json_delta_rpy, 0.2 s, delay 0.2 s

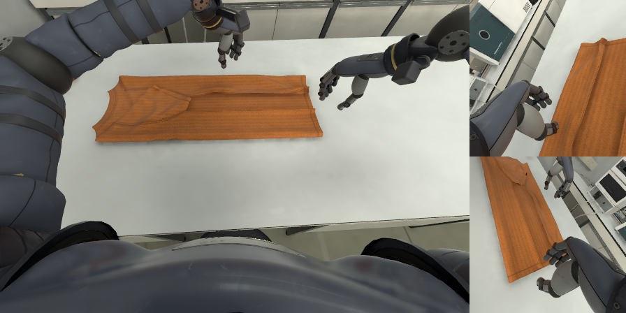R 484 -238 97, -1 0 -100, 69 73 -1, 36, tips 15 21 124, 21 72 125, 4 72 125, -12 72 122, -28 75 109. L 618 47 112, 6 9 -99, -83 56 0, 36, tips 15 -21 124, 21 -72 125, 4 -72 125, -13 -73 122, -28 -75 110. Base. Head 3 62. Camera 115 3 445, 47 3 -88, 5 -100 0

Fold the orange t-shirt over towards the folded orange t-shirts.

{"right": {"position": {"x": 5.9, "y": 14.1, "z": 0.0}, "rotation": {"roll": 0.0, "pitch": -0.4, "yaw": 1.4}, "grip": 0.37}, "left": {"position": {"x": 0.1, "y": 2.6, "z": 0.0}}, "base": {"forward": 0.0, "left": 0.0, "turn_left": -1.5}}
